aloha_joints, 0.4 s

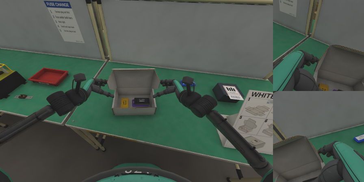R joints -4 40 -16 131 18 -44 89, 462 -114 189, 36 75 -55, 90 -43 0, 95, tips 15 -9 124, 21 98 127, 4 104 125, -12 103 122, -28 100 105. L joints 4 61 -24 133 17 -44 108, 458 143 194, 35 -70 -62, -90 -44 -1, 94, tips 15 7 124, 21 -99 126, 4 -103 126, -13 -103 122, -28 -99 105. Torso joints 324. Base. Head 0 46. Camera 103 0 578, 66 0 -75, 0 -100 0
[0.065, 1.058, -0.421, 2.322, 0.289, -0.764, 1.877, 0.98, 0.015, 0.007, 0.124, 0.021, -0.099, 0.126, 0.004, -0.103, 0.126, -0.013, -0.103, 0.122, -0.028, -0.099, 0.105, -0.064, 0.706, -0.282, 2.283, 0.317, -0.776, 1.558, 0.99, 0.015, -0.009, 0.124, 0.021, 0.098, 0.127, 0.004, 0.104, 0.125, -0.012, 0.103, 0.122, -0.028, 0.100, 0.105, 0.324, 0.000, 0.000, 0.000, 0.001, 0.799]

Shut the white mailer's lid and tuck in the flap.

[0.354, 1.276, -0.550, 2.135, 0.890, -0.639, 1.367, 0.83, 0.015, -0.002, 0.126, 0.021, -0.097, 0.126, 0.004, -0.100, 0.126, -0.013, -0.097, 0.122, -0.028, -0.097, 0.106, 0.109, 1.050, -0.326, 2.117, 0.874, -0.590, 1.275, 0.86, 0.015, 0.002, 0.126, 0.021, 0.096, 0.126, 0.004, 0.101, 0.125, -0.012, 0.097, 0.122, -0.028, 0.098, 0.105, 0.323, 0.000, 0.000, 0.000, 0.003, 0.799]
